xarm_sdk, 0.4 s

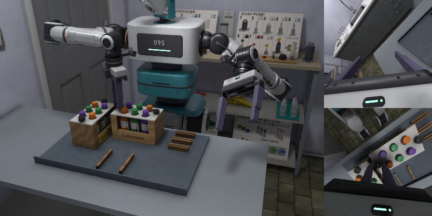R 373 -103 983, 0 1 -100, 68 73 0, 30. L 526 374 1054, 82 0 -57, -37 -76 -53, 128. Base. Camera 1412 439 1541, -85 -29 -45, -31 95 -2
right.set_servo_cartesian([373.3, -102.9, 983.5, 179.9, -0.4, 137.1])
right.set_gripper_position(198)
left.set_servo_cartesian([526.0, 374.3, 1054.1, -137.4, -38.8, -55.8])
left.set_gripper_position(850)
base.move(0.0, 0.0, 0.0)

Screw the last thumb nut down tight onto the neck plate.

right.set_servo_cartesian([373.1, -102.8, 982.9, 179.9, -0.4, 188.0])
left.set_servo_cartesian([525.8, 374.1, 1054.3, -137.4, -38.8, -55.8])
base.move(-0.1, 0.0, 0.0)
